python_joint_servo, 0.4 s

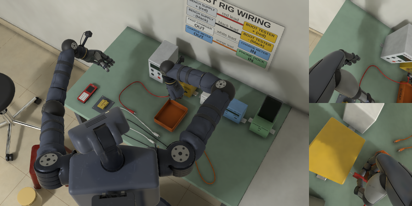R joints 91 41 -112 87 -89 81 0, 552 -252 38, 30 29 -91, -62 -67 -42, 0, tips 18 36 105, 19 56 107, 6 45 63, -10 43 56, -22 41 51. L joints 67 10 -34 43 72 -85 38, 668 43 152, -50 -69 -52, -80 14 58, 96, tips 15 12 123, 21 -106 124, 4 -106 125, -13 -107 122, -28 -104 102. Torso joints 689. Base. Camera -406 -136 1569, 51 -1 -86, -8 -100 -3
right.servo_j([1.593, 0.708, -1.949, 1.526, -1.555, 1.420, 0.001])
right.gripper.move(0.000)
right.move_thumb(0.018, 0.036, 0.105)
right.move_index(0.019, 0.056, 0.107)
right.move_middle(0.006, 0.045, 0.063)
right.move_ring(-0.010, 0.043, 0.056)
right.move_little(-0.022, 0.041, 0.051)
left.servo_j([1.167, 0.173, -0.600, 0.752, 1.264, -1.488, 0.669])
left.gripper.move(0.096)
left.move_thumb(0.015, 0.012, 0.123)
left.move_index(0.021, -0.106, 0.124)
left.move_middle(0.004, -0.106, 0.125)
left.move_ring(-0.013, -0.107, 0.122)
left.move_little(-0.028, -0.104, 0.102)
torso.move(0.689)
base.move(0.000, 0.000, 0.000)

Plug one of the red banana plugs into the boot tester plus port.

right.servo_j([1.577, 0.703, -1.953, 1.515, -1.564, 1.405, 0.000])
right.move_thumb(0.021, 0.054, 0.095)
right.move_index(0.024, 0.037, 0.093)
right.move_little(-0.021, 0.041, 0.051)
